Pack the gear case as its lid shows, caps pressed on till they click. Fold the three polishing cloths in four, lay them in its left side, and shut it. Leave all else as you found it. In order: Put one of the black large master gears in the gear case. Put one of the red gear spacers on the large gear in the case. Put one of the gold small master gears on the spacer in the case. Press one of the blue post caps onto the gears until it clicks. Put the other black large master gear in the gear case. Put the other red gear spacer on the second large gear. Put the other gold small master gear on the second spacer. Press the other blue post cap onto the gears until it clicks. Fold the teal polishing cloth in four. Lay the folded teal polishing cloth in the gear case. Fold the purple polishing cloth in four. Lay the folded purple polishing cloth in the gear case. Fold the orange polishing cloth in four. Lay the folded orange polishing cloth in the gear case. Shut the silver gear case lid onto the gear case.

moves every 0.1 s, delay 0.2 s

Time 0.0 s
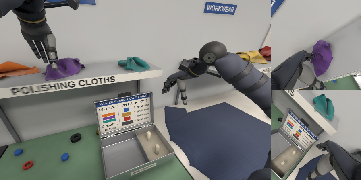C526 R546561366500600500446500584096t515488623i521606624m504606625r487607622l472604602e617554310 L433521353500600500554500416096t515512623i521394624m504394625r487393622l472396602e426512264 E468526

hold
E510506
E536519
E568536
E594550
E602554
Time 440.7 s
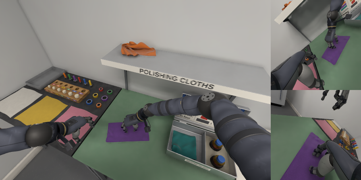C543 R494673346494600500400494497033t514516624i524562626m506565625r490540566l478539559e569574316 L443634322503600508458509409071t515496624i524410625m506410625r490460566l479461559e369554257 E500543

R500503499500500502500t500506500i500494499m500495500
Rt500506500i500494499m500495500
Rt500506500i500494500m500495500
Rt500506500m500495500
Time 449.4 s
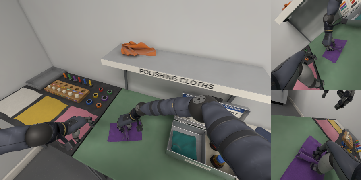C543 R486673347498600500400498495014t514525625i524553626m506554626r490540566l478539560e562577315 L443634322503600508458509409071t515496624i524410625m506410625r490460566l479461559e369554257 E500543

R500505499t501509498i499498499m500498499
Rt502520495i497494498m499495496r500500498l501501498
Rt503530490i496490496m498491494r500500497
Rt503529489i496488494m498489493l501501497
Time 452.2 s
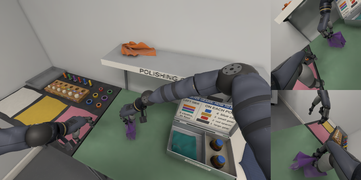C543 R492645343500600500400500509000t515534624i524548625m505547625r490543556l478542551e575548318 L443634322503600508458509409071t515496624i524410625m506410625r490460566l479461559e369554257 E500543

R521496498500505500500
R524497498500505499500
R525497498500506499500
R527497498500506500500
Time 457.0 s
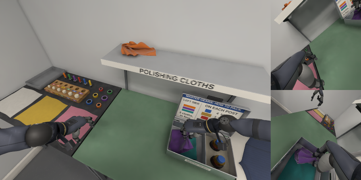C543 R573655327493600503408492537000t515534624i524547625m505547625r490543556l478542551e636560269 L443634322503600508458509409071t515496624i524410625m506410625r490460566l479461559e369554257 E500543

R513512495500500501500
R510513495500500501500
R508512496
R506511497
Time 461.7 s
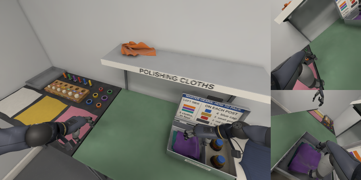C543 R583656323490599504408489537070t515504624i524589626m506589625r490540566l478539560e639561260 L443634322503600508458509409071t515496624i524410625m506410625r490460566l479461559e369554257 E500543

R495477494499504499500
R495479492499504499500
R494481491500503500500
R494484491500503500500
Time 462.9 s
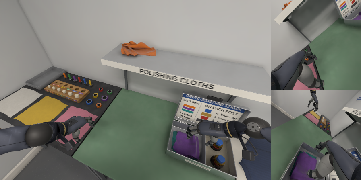C543 R579636315492600504411491545070t515504624i524589626m506589625r490540566l478539560e643554246 L443634322503600508458509409071t515496624i524410625m506410625r490460566l479461559e369554257 E500543

R501510498500500499500t500513500i500489500m500488500
R502515496499500498500i500489500m500488500
R502517496t500504500i500499500m500499500
R502518497499500499500t501513499i499495499m500495499r500501498l501500498
R502518497499500498500t500499501i500498500m500499500r500501500l501500500
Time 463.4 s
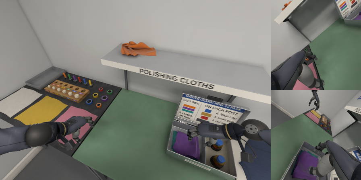C543 R579639315493600504411492545051t515514624i524581626m506580625r490540566l478539560e643555247 L443634322503600508458509409071t515496624i524410625m506410625r490460566l479461559e369554257 E500543

R501518496t500509499i499492499m500492499r500500499l500500499
R501518497500500498500t499496500i500499500m500500501r500500501l500500501
R501518498499500498500t500497500i500501500
R501518498499500498500r500500501e497502514
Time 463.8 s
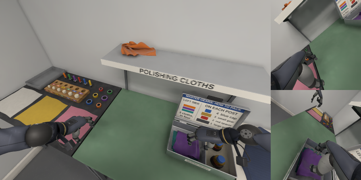C543 R580648313495600502411495545039t515521624i523575625m506575625r490541565l479539559e642556250 L443634322503600508458509409071t515496624i524410625m506410625r490460566l479461559e369554257 E500543

R501518498m500501500
R500517499500500499500
R500519498
R500518499500500499500
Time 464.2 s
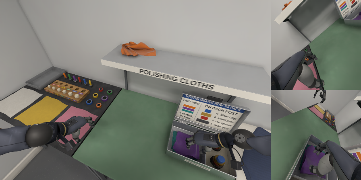C543 R581657312498600501411498545043t515518624i523576625m506575626r490540566l479539559e641558255 L443634322503600508458509409071t515496624i524410625m506410625r490460566l479461559e369554257 E500543

R501517499
R500515499
R500512500500500499500
R500509500
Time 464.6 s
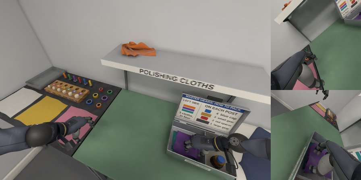C543 R581665311499600500411499545043t515518624i523576625m506576626r490540566l479539559e640561259 L443634322503600508458509409071t515496624i524410625m506410625r490460566l479461559e369554257 E500543

R500507500
R500503500
hold
hold
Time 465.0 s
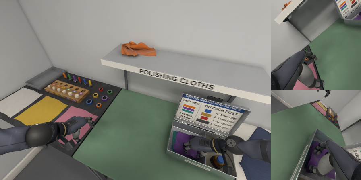C543 R581669311500600500411500545043t515518624i523576625m506576626r490540566l479539559e639563261 L443634322503600508458509409071t515496624i524410625m506410625r490460566l479461559e369554257 E500543

hold
Rt500505500i500495500m500495500
hold
Rt500505500m500495500
Rt500504500i500496500m500495500
Rt500504500i500496500m500495500
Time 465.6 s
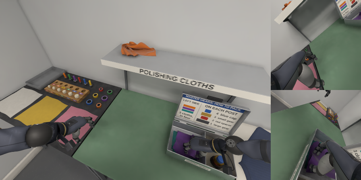C543 R581669311500600500411500545036t515521624i523572625m506572626r490540566l479539560e639563261 L443634322503600508458509409071t515496624i524410625m506410625r490460566l479461559e369554257 E500543

Rt500504500i500496500m500495500
Rt500504500i500496500m500494500
Rt500504500i500496500m500495500
Rt500504500i500496500m500494500
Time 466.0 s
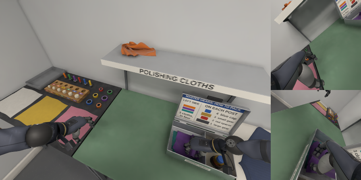C543 R581669311500600500411500545026t515526624i523568625m506566626r490540566l479539560e639563261 L443634322503600508458509409071t515496624i524410625m506410625r490460566l479461559e369554257 E500543

Rt500504500i500495500m500494500
Rt499504500i500495500m500494500
Rt499505500i500495500m500494500
Rt500505500i500495500m500494500
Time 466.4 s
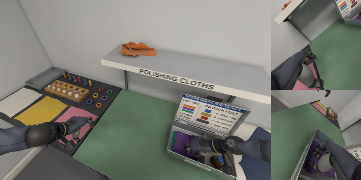C543 R581669311500600500411500545015t516530624i523563625m506559626r490540566l479539560e639563261 L443634322503600508458509409071t515496624i524410625m506410625r490460566l479461559e369554257 E500543

Rt500505500i500495500m500494499
Rt500505500i500495500m500494499
Rt500505500i500495500m500495500
Rt500506500i500494500m500496500
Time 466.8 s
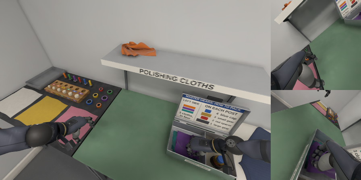C543 R581669311500600500411500545003t515536625i523556626m506552626r490540566l479539559e639563261 L443634322503600508458509409071t515496624i524410625m506410625r490460566l479461559e369554257 E500543

Rt500508499i500494499
Rt500509499i500494498
Rt501515495i498494498m499492496r500500499l500500499
Rt502526489i496490496m498487492r500500497l500500497
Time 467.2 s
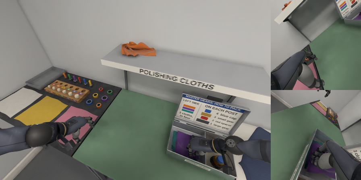C543 R581669311500600500411500545000t515537626i524551626m506550627r490540566l479539560e639563261 L443634322503600508458509409071t515496624i524410625m506410625r490460566l479461559e369554257 E500543

Rt504534484i495486494m498482489
Rm497483490r500500497
Rr500500497l501501498
Rl501501498
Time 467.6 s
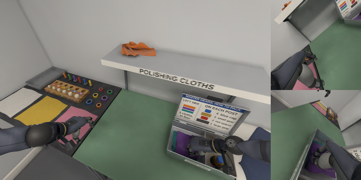C543 R581669311500600500411500545000t515539626i523549625m508549627r490540564l479540557e639563261 L443634322503600508458509409071t515496624i524410625m506410625r490460566l479461559e369554257 E500543

Rr500500497l501501498
Rr500500497l500500498
R501500499499500500500l500500498
R503500499499500499500r500501497l500500498
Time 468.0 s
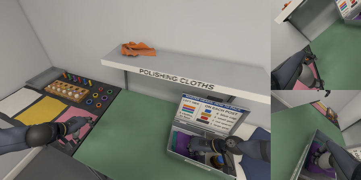C543 R581669311500600500411500545000t515539626i523549625m507549627r490540561l479541555e639563262 L443634322503600508458509409071t515496624i524410625m506410625r490460566l479461559e369554257 E500543

R504500499499500498500l500501498
R504500499499500498500
R504500499499500498500r499501499l500501499
R504499499499500498500
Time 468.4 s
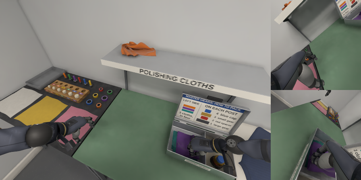C543 R582669311502600499411502545000t515539626i523549625m507549627r490541557l479541552e639563262 L443634322503600508458509409071t515496624i524410625m506410625r490460566l479461559e369554257 E500543

R504499498499500498500r499502499
R504500498499500498500e501500497
R503500499499500498500e501501497
hold
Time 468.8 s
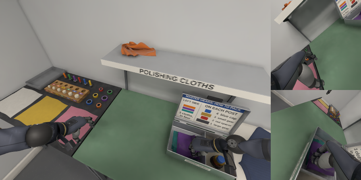C543 R584669310505600498411505545000t515539626i523549625m507549627r490543556l478542551e639562262 L443634322503600508458509409071t515496624i524410625m506410625r490460566l479461559e369554257 E500543

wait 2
Rt503529487i497489495m498487492r500500501
Rt502513494i500501499m499499496r500499502l501499503
Rt501494498i501514500m500514498r500498505l501497505
Rt500486499i501517501m499518499r500498508l500498504
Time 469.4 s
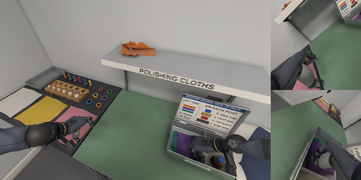C543 R584669310506600497411507545000t515539626i523549625m507549627r490543556l478542551e639562261 L443634322503600508458509409071t515496624i524410625m506410625r490460566l479461559e369554257 E500543

R499500500t500483500i500518500m500517500
Rt499489501i500509500m500508501r500499505l500500502
Rt500497500i500503499m500502500r500500502
Ri500499500
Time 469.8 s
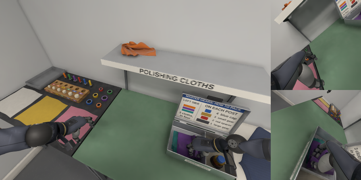C543 R584669310506600497411507545023t515528624i524566626m506567625r490540564l478539556e639562261 L443634322503600508458509409071t515496624i524410625m506410625r490460566l479461559e369554257 E500543

R500499500m500499500l501500502
hold
R499499500
R498498501l500500501
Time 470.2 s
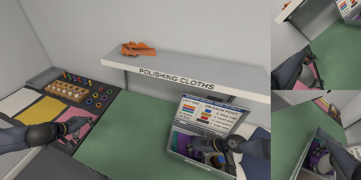C543 R584668310506600497411507545028t515525624i524568625m506569625r490540566l479539558e639562261 L443634322503600508458509409071t515496624i524410625m506410625r490460566l479461559e369554257 E500543

hold
R499498500
R499497500
R499496501
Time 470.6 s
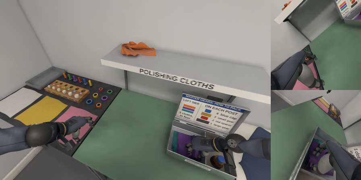C543 R584668310506600497411507545028t515525624i524568626m506568625r490540566l478539559e639561261 L443634322503600508458509409071t515496624i524410625m506410625r490460566l479461559e369554257 E500543

R499496500
R499496500
R499495500
R499494500
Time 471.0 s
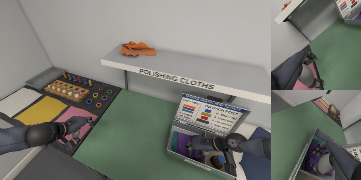C543 R583666310506600497411507545028t515525624i524568626m506568625r490540566l478539559e639561261 L443634322503600508458509409071t515496624i524410625m506410625r490460566l479461559e369554257 E500543

R500492500
R499488500500500501500
R498484500501500502500
R497481501501500503500
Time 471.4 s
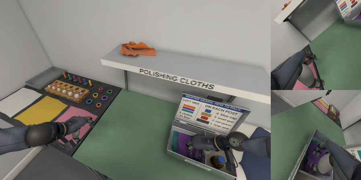C543 R583663310506600497411507545028t515525624i524568626m506568625r490540566l478539559e640560259 L443634322503600508458509409071t515496624i524410625m506410625r490460566l479461559e369554257 E500543

R495480501502500503500
R494480501502501503500
R492482501502502504500
R491484501502502504500
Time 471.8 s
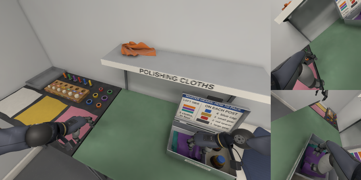C543 R581655311502600499411502545028t515525624i524568626m506568625r490540566l478539559e641558255 L443634322503600508458509409071t515496624i524410625m506410625r490460566l479461559e369554257 E500543

R491486501501502503500
R491488501501501503500
R494492501
hold
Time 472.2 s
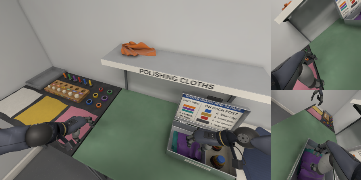C543 R577648311497600502412496548028t515525624i524568626m506568625r490540566l478539559e642556251 L443634322503600508458509409071t515496624i524410625m506410625r490460566l479461559e369554257 E500543

hold
hold
R499499501501500501500
R494495506503500502500
R485488514505500505500
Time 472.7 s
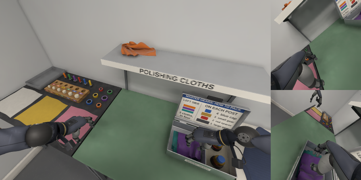C543 R576647312496600502412495548028t515525624i524568626m506568625r490540566l478539559e642556250 L443634322503600508458509409071t515496624i524410625m506410625r490460566l479461559e369554257 E500543

R475478524509500509500
R466468533513501511500
R458457539516502514500
R453446543519503517500
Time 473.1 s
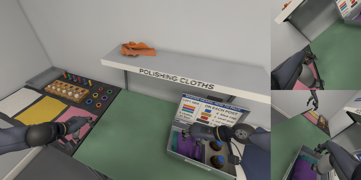C543 R571643316490599508413487547028t515525624i524568626m506568625r490540566l478539559e642556253 L443634322503600508458509409071t515496624i524410625m506410625r490460566l479461559e369554257 E500543

R451438544520505518500
R451430543520507519500e491499529
R454424541519510519500e489500530
R459424536516513518500e486506530
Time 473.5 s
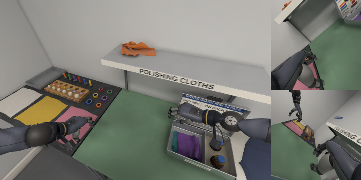C543 R549618337467587536423453543028t515525624i524568626m506568625r490540566l478539559e639557262 L443634322503600508458509409071t515496624i524410625m506410625r490460566l479461559e369554257 E500543

R465428530513514517500e486507529
R472435524509515515500e483506530
R477443517505515513500e482504529
R481455511500515510500e483504527
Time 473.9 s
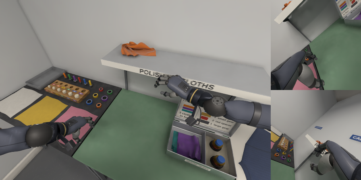C543 R532589352455567559444428540028t515525624i524568626m506568625r490540566l478539559e634558275 L443634322503600508458508409071t515496624i524410625m506410625r490460566l479461559e369554257 E500543

R484466505497513506500e482505525
R487476499494511503500e482506522
R488484494492509500500e484504520
R490490491491506498500e485503517
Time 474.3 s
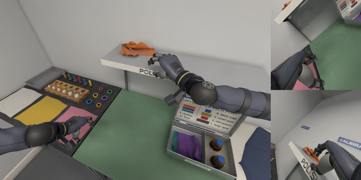C543 R523565360459557571467418547028t515525624i524568626m506568625r490540566l478539559e626559287 L443634322503600508458509409071t515496624i524410625m506410625r490460566l479461559e369554257 E500543

R491494490492504497500e487505514
R493497490493502497500e488503511
R495499491494501497500e492501508
R497499494497501498500e493500506
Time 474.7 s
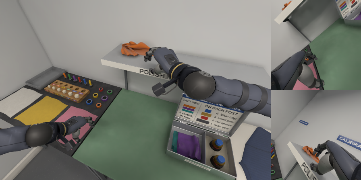C543 R518560356469567567472426561028t515525624i524568626m506568625r490540566l478539559e619561295 L443634322503600508458509409071t515496624i524410625m506410625r490460566l479461559e369554257 E500543

R499499497499501499500e497500503
R500500499
hold
hold
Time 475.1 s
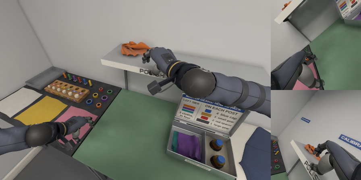C543 R516559353472572564471430566028t515525624i524568626m506568625r490540566l478539559e616562297 L443634322503600508458509409071t515496624i524410625m506410625r490460566l479461559e369554257 E500543

hold
R494500506500502500500
R488500512501504500500
R483501517501506500500
R481501520501508500500
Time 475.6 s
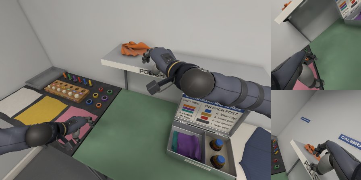C543 R515559354473572564472430566028t515525624i524568626m506568625r490540566l478539559e614562299 L443634322503600508458509409071t515496624i524410625m506410625r490460566l479461559e369554257 E500543

R480501522502509501500
R481502524503510501500
R483503525502510500500e466500517
R484503525502510500500
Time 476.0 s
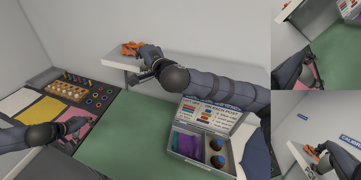C543 R508560363479570568479429567028t515525624i524568626m506568625r490540566l478539559e602564307 L443634322503600508458508409071t515496624i524410625m506410625r490460566l479461559e369554257 E500543

R485502526502510501500
R486504526502509501500
R487504526502509500500
R489505525502508500500e474499507
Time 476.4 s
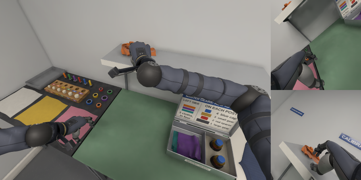C543 R501561374490568572490427568028t515525624i524568626m506568625r490540566l478539559e587565314 L443634322503600508458509409071t515496624i524410625m506410625r490460566l479461559e369554257 E500543

R492505524502507500500e479498505
R494506523502507500500e479500504
R496507521502506500500
R497507519502505500500
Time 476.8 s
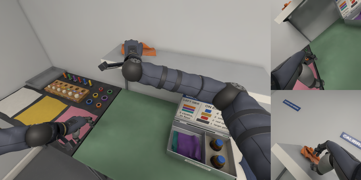C543 R496563384498567574498426567028t515525624i524568626m506568625r490540566l478539559e576565317 L443634322503600508458508409071t515496624i524410625m506410625r490460566l479461559e369554257 E500543

R497506516501504500500
R498505513501503500500
R499504510501503500500
R500503508
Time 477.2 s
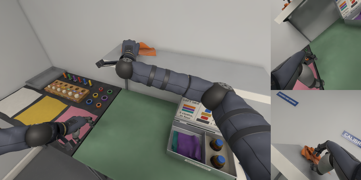C543 R494566394505565576504424565028t515525624i524568626m506568625r490540566l478539559e568566317 L443634322503600508458509409071t515496624i524410625m506410625r490460566l479461559e369554257 E500543

R500501504500501500500
hold
hold
hold
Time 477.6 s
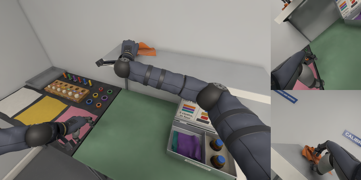C543 R494567398507565576506424564028t515525624i524568626m506568625r490540566l478539559e565566317 L443634322503600508458509409071t515496624i524410625m506410625r490460566l479461559e369554257 E500543

hold
R501501502502500500500
R501501505503500500500
R501501506504501500500
R501501506504501500500
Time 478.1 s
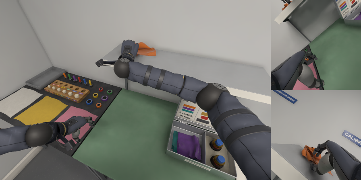C543 R494567399507563577506422563028t515525624i524568626m506568625r490540566l478539559e565566318 L443634322503600508458509409071t515496624i524410625m506410625r490460566l479461559e369554257 E500543

R502501507504500499500
R504500507504500499500e502498500
R505501508504500500500e502499500
R505500509504500500500e501500500
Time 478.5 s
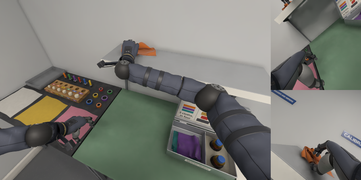C543 R495568402508558581506419558028t515526624i524568626m506568625r490540566l478539559e565567317 L443634322503600508458509409071t515496624i524410625m506410625r490460566l479461559e369554257 E500543

R505500509
R505500509501500500500
R505500507
R504500505
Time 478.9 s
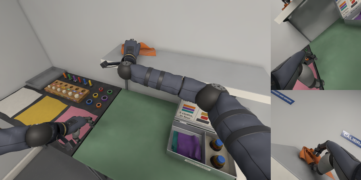C543 R497568405508555583506417555027t515526624i524568626m506568625r490540566l478539559e565567317 L443634322503600508458509409071t515496624i524410625m506410625r490460566l479461559e369554257 E500543

R503500503
Rt499499501
hold
hold
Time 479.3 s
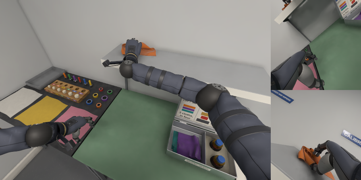C543 R498568408508555583506416554027t515526624i524568626m506568625r490540566l478539559e566567317 L443634322503600508458509409071t515496624i524410625m506410625r490460566l479461559e369554257 E500543

Rt500498500
R501500500
hold
hold
